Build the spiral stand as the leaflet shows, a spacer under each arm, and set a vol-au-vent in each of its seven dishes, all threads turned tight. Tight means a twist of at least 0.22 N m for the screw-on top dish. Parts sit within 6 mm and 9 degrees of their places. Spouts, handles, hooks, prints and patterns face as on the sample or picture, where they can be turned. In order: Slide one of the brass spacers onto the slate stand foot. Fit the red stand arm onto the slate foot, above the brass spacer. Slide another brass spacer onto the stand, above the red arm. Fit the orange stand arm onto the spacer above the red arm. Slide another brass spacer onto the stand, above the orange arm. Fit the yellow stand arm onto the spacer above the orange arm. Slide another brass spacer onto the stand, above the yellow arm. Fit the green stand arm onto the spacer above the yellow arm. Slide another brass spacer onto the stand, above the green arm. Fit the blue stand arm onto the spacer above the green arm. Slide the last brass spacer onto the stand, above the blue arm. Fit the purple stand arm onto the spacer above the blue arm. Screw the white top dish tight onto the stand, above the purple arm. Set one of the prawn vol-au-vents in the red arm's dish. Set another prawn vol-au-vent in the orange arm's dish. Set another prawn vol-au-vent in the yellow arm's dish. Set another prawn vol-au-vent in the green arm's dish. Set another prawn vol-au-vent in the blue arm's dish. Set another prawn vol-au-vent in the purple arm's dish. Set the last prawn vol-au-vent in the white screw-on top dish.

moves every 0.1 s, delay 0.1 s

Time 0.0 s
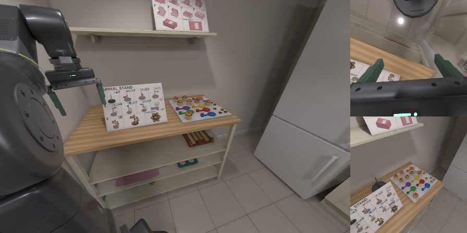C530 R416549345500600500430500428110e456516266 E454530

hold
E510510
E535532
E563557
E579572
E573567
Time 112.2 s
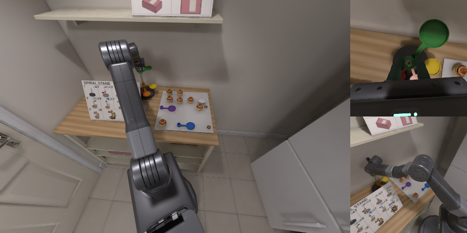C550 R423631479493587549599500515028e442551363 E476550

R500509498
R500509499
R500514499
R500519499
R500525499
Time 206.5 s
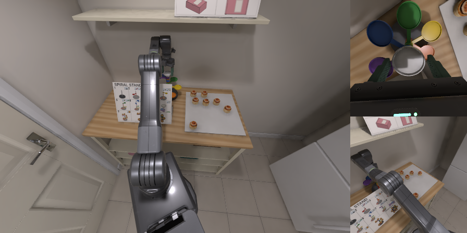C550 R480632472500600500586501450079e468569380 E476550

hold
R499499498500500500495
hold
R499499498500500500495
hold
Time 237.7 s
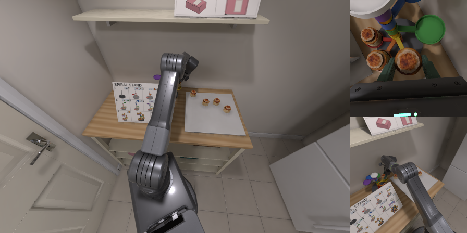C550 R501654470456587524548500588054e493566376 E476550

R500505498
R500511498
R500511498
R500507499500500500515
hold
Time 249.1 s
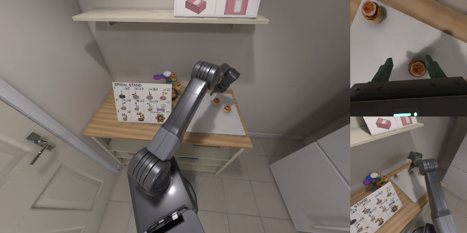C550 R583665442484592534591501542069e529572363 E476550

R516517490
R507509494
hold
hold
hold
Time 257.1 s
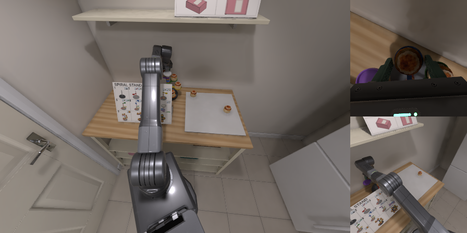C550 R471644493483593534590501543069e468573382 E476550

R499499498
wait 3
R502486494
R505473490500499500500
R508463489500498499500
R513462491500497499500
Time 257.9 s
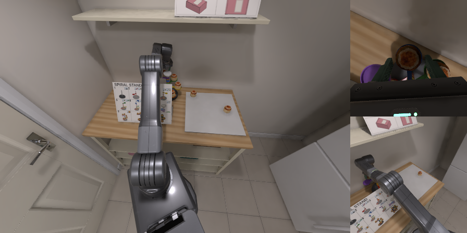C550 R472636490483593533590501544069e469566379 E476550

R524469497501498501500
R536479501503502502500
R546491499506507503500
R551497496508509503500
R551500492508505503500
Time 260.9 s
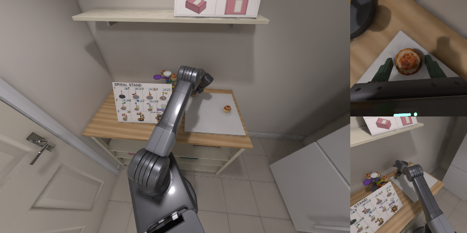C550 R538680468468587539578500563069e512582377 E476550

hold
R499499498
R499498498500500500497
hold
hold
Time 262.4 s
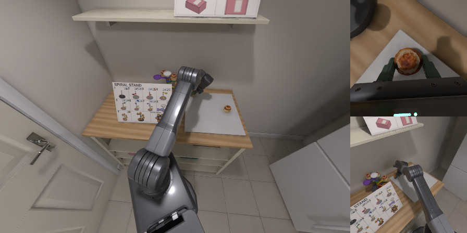C550 R538680468468587538578501563055e512582377 E476550

hold
R498485498
R496472497501499500497
R486462492501497500496
R474460486500495501509
R466459483501493501497
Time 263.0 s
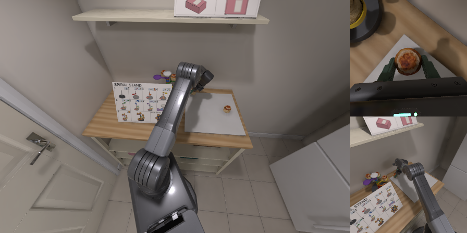C550 R533668466467586538576500565053e508569373 E476550

R463461482501492501496
R462463482500493501509
R461464482500493501500
R458466484500494500500
R455469487500496500500
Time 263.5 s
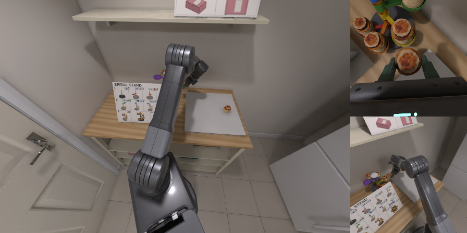C550 R513648457461585535567500575052e496549363 E476550

R453471489500497501500
R453472490500497501500
R453473492
R453474494500498500500
R452475500501497500500
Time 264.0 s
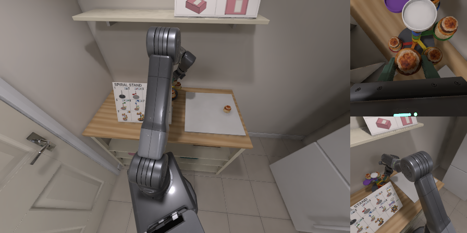C550 R487633452459585533563500578053e483536355 E476550

R452478507501496501500
R455485517
R460492526500498501500
R468503534500498500500
R477512538499500498500
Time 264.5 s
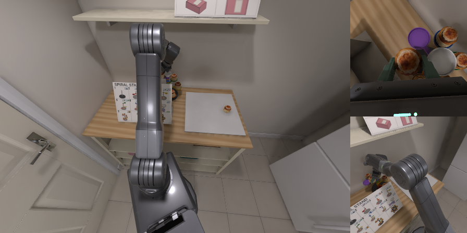C550 R463625462457585530558501581053e472541360 E476550

R485515533499501498500
R491511524500500498500
R497505511500500499500
hold
hold
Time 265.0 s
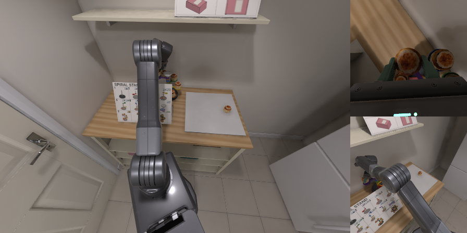C550 R457631475459587529559501581053e469552369 E476550

hold
hold
R499504499
R499508499
R499509499
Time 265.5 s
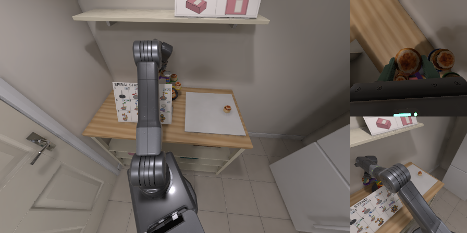C550 R457633475459587529559500581053e469552370 E476550

R500507498
R500504498
R500502498500500500516
R499501499
hold
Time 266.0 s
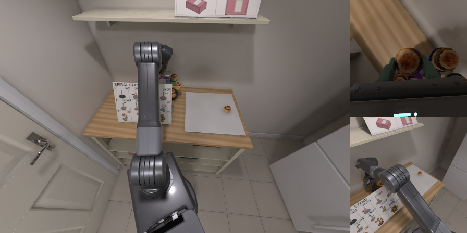C550 R457636475459587529558501581063e469553371 E476550

hold
hold
hold
R500486498
R503473497501501501500
R512469494503503503500
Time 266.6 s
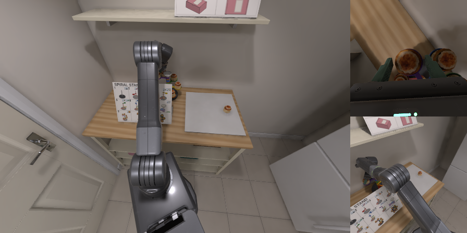C550 R458630475459586530559500581069e470551369 E476550

R524474491504505505500
R539484486506507508500
R551494482508508510500
R557498480509509510500
R557499480509509508500
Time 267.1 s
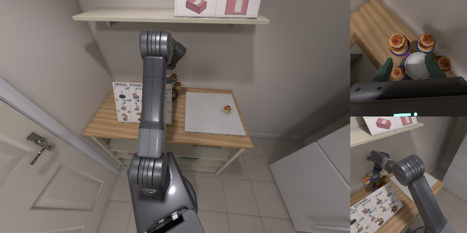C550 R480623468452575546569501572069e483540359 E476550

R557500479507507506500
R558500478505506505500
R559500477503504503500
R558501476501502501500
R558502476500502499500
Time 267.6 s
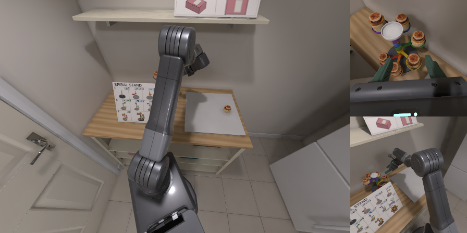C550 R513624456451566557576500565069e500538351 E476550

R558501476499502499500
R558501476499502500500
R559501476499502499500
R558503476499503499500
R557505476499504499500
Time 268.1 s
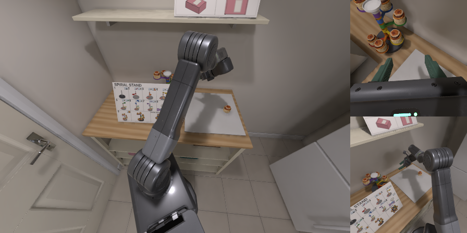C550 R546625443455568558579501561069e516542347 E476550

R558508475498505498500
R558511475498506498500
R557513475497507498500
R556516475497507498500
R555519476497507498500
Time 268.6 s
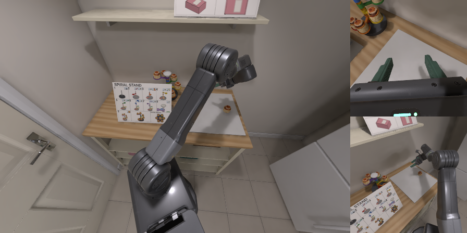C550 R578632430463572559586501552069e531550343 E476550

R553524477497507498500
R544535480498507498500
R535546484499506499500
R523553490499504499500
R513553494500502499500
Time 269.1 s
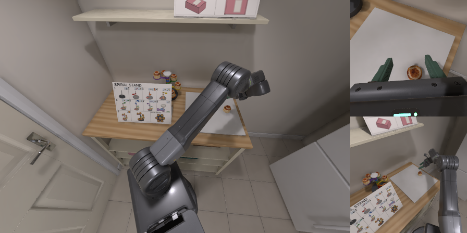C550 R601657420472575560591501542069e545565343 E476550

R506542497
R503528498501501500500
R501514498
hold
hold
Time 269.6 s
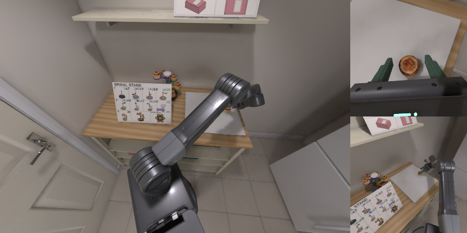C550 R603668419472574561591500541069e549573344 E476550

hold
R499499500
hold
R499499501
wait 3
R498508499
R498516499
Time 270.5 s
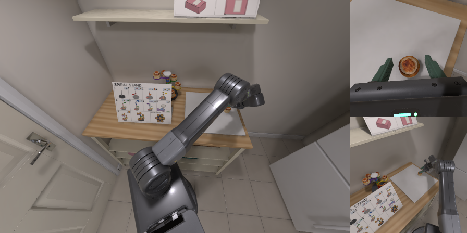C550 R603668420472574561591500541069e550574344 E476550

R499520499
R499519499
R499516499
R499511499
R499506499
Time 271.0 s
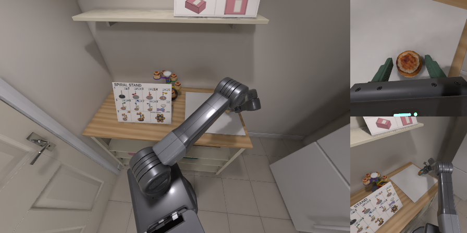C550 R602678420472574561591500541069e551580346 E476550

R499503500
hold
hold
R500499499500500500497
hold
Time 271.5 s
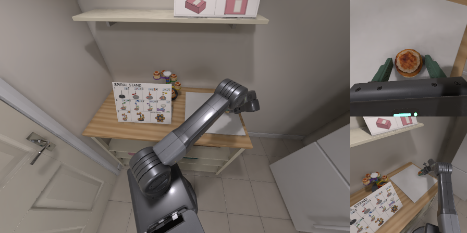C550 R602680420472574561591500541069e552581346 E476550

hold
R499499500500500500497
hold
R499499499500500499497
hold
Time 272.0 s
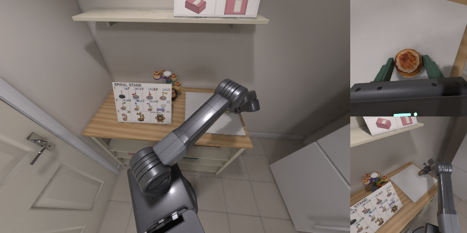C550 R602680420472574561591500541060e551581346 E476550

R499499500500500500497
R499499500
R499499499500500500497
hold
hold
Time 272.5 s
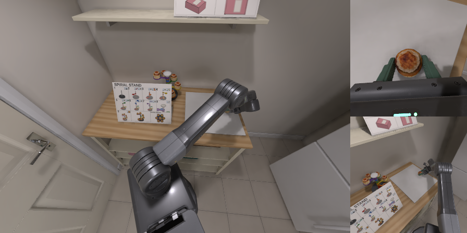C550 R602680419472574561591500541054e551581346 E476550

hold
hold
R498486500
R495473501
R483467505
R469469510
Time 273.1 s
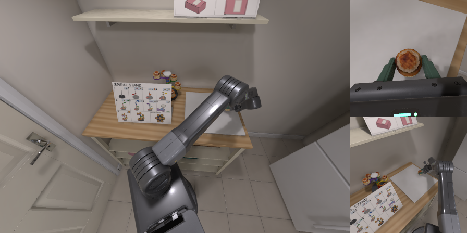C550 R599671421472574561591500541054e548573345 E476550

R459472514
R454476515
R452478515
R452478516
R452478516
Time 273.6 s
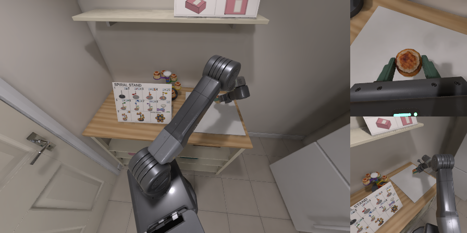C550 R575657429473574561591500541054e532555348 E476550

R452478516
R452478515
R452478515
R452478515
R452477515
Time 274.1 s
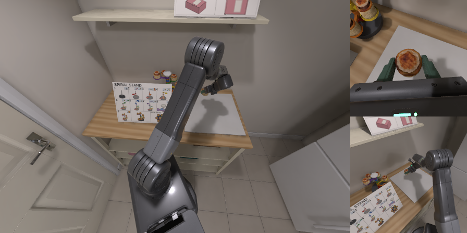C550 R548646438473574561591500541054e515542348 E476550

R452477515
R452478516
R453478515
R453478515
R452478515
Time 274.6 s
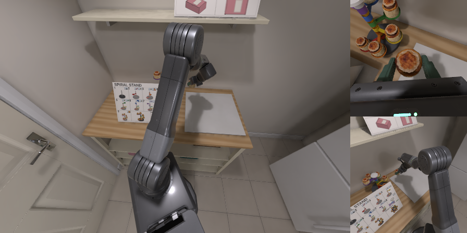C550 R522634447473574561591500541054e498534347 E476550

R452477515
R452477515
R453477516
R453480518
R454482521
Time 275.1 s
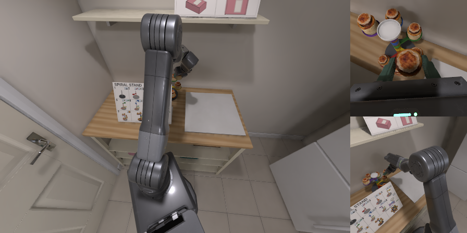C550 R494621459473574561591500541054e484530346 E476550

R458489528
R464495533
R474501531
R484502523
R493501511
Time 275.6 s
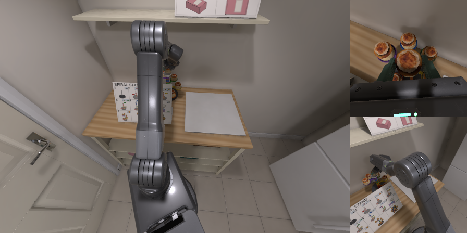C550 R479621473473575561591500541054e476536355 E476550

hold
hold
hold
hold
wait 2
R500499497
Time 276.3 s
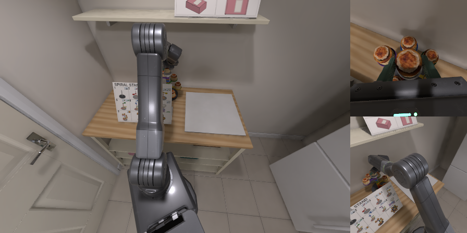C550 R479621474472574561591500541054e476537356 E476550

hold
hold
hold
R499505499
R499510499
R499510499
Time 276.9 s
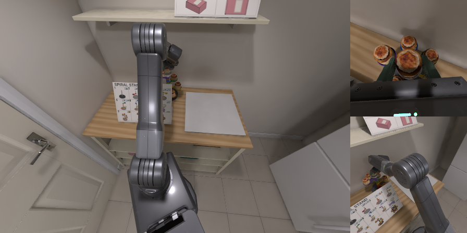C550 R479623474472574561591500541054e476537356 E476550

R499507499500500500515
hold
hold
hold
R500499498
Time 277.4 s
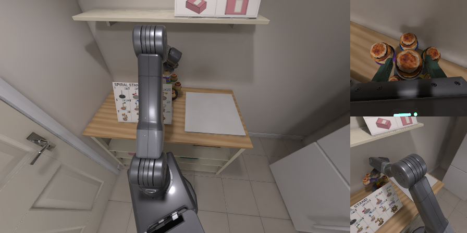C550 R479626474472574561591500541069e476538357 E476550

hold
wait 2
R503496490
R507492479
R511486469
R512482462
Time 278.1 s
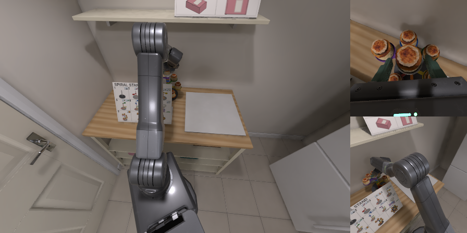C550 R481623468472574561591500541069e478533351 E476550

R510477460
R507474461
R505473462
R504475465
R503480472
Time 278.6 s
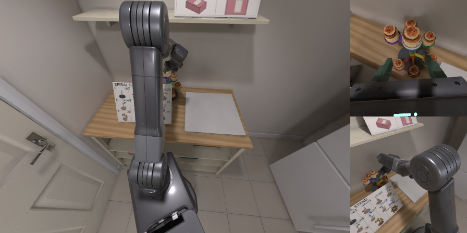C550 R486610448472574561591500541069e478520331 E476550

R502486480
R501492490
hold
hold
hold
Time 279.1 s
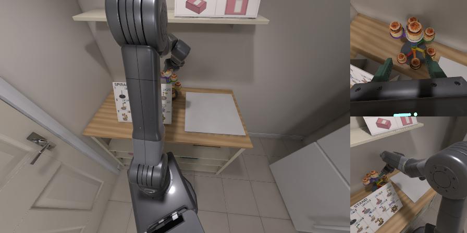C550 R487606441472574561591500541069e478518326 E476550

hold
hold
hold
hold
hold
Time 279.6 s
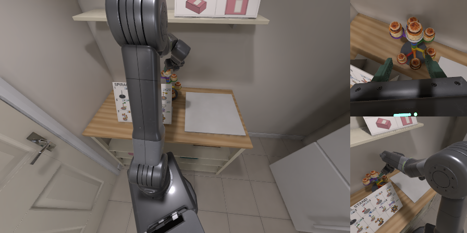C550 R487606441472574561591500541069e478518326 E476550

hold
hold
hold
hold
hold
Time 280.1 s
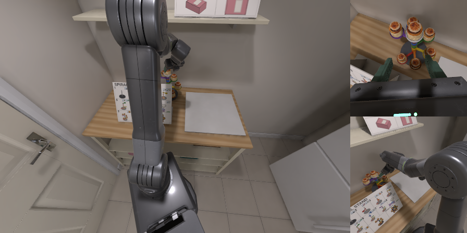C550 R487606441472574561591500541069e478518326 E476550

done
